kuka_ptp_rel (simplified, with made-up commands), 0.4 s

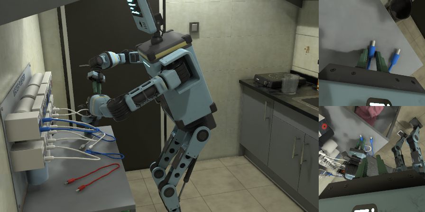R joints 80 73 -60 119 108 -66 83, 419 -247 983, 6 61 -79, -68 -55 -48, 26. L joints 86 11 -90 85 55 -65 26, 496 -61 795, 22 -28 -93, -79 -62 0, 25. Torso joints 448. Base. Camera 523 1756 1532, -23 -92 -31, -97 25 -1

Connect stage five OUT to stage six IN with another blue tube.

R: PTP_REL {A1 0.01, A2 0.01, A3 0.05, A4 -0.13, A5 0.07, A6 -0.08, A7 -0.14}
R: GRIP(66.1)
L: PTP_REL {A1 -0.08, A2 0.01, A3 0.03, A4 -0.15, A5 0.07, A6 0.13, A7 -0.14}
L: GRIP(0.0)
